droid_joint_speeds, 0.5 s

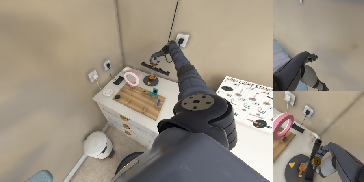R joints 50 59 -16 35 77 -69 -52, 555 -675 216, 2 1 -100, 99 17 2, 24, tips 15 27 124, 24 66 125, 6 65 125, -10 43 56, -22 42 51. L joints 72 117 -68 135 45 -53 133, 428 500 429, 76 -21 -61, -26 -96 0, 96, tips 15 12 123, 21 -106 124, 4 -106 125, -13 -107 122, -28 -104 102. Torso joints 797. Base. Head -42 49. Camera 108 -52 704, 48 -43 -76, -67 -74 0

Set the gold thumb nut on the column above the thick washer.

[-0.02, -0.02, 0.01, -0.04, 0.01, 0.04, -0.04, 0.91, 0.000, 0.000, 0.000, 0.000, 0.000, 0.000, 0.000, 0.000, 0.000, 0.000, 0.000, 0.000, 0.000, 0.000, 0.000, 0.00, 0.00, 0.00, 0.00, 0.00, 0.00, 0.00, 0.00, 0.000, 0.000, 0.000, 0.000, 0.000, 0.000, 0.000, 0.000, 0.000, 0.000, 0.000, 0.000, 0.000, 0.000, 0.000, 0.000, 0.000, 0.000, 0.000, 0.00, 0.00]
